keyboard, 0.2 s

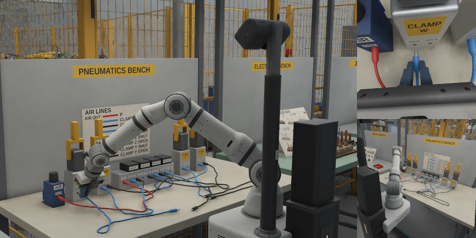R -391 586 1818, -37 84 40, 73 -1 68, 12. Base. Camera 633, 0 15 99, 100 0 0

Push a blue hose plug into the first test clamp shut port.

> a6 w6 k1 l1 x12
